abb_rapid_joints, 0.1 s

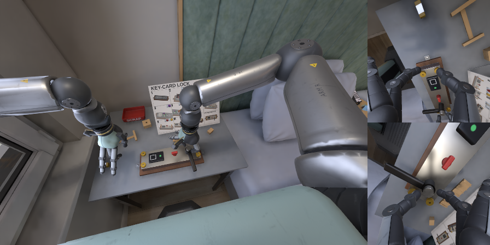R joints 103 26 -111 122 -71 2 146, 415 -98 108, 1 -1 -100, 79 61 0, 33, tips 0 -26 145, 23 103 129, 0 24 147, -23 103 129. L joints 113 44 -114 125 -74 9 -32, 432 202 163, 0 0 -100, 93 -36 0, 31, tips 0 25 145, 23 -102 129, 0 -24 146, -23 -102 129. Torso joints 648. Base. Camera 130 -14 655, 63 -13 -77, -20 -98 0
T_ROB_R: MoveAbsJ [103.2,26.2,-111.3,121.6,-71.2,1.7,145.7], vmax, fine, tool0;
T_ROB_R: g_MoveTo 32.7;
T_ROB_R: Set_thumb [0.0,-26.0,145.3];
T_ROB_R: Set_index [23.0,102.6,129.2];
T_ROB_R: Set_middle [0.0,24.4,146.5];
T_ROB_R: Set_ring [-23.0,102.7,129.2];
T_ROB_L: MoveAbsJ [113.3,43.9,-113.9,125.2,-74.5,9.3,-31.8], vmax, fine, tool0;
T_ROB_L: g_MoveTo 31.3;
T_ROB_L: Set_thumb [0.0,25.4,145.1];
T_ROB_L: Set_index [23.0,-102.4,129.2];
T_ROB_L: Set_middle [0.0,-23.6,146.5];
T_ROB_L: Set_ring [-23.0,-102.4,129.3];
Set_torso [648.1];
Set_base [0.0,0.0,0.0];

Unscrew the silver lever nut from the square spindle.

T_ROB_R: MoveAbsJ [102.8,26.4,-111.0,121.3,-71.7,1.8,162.8], vmax, fine, tool0;
T_ROB_R: g_MoveTo 33.0;
T_ROB_R: Set_thumb [0.0,-25.8,145.4];
T_ROB_R: Set_index [23.0,102.6,129.3];
T_ROB_R: Set_middle [0.0,25.3,146.7];
T_ROB_R: Set_ring [-23.0,102.6,129.3];
T_ROB_L: g_MoveTo 31.6;
T_ROB_L: Set_thumb [0.0,25.4,145.2];
T_ROB_L: Set_index [23.0,-102.3,128.8];
T_ROB_L: Set_middle [0.0,-23.9,146.5];
T_ROB_L: Set_ring [-23.0,-102.3,128.8];
Set_base [-0.2,-0.1,0.0];
